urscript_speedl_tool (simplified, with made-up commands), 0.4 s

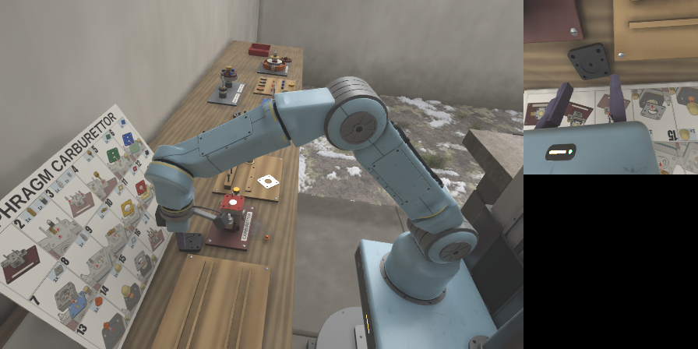R -133 537 450, 1 100 0, 4 0 -100, 59. Camera 579, 5 60 80, 100 -8 0

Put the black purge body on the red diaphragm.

speedl(in_tool([-0.005, -0.003, 0.048, 0.00, -0.02, 0.00]), a=5)
rq_move(47)
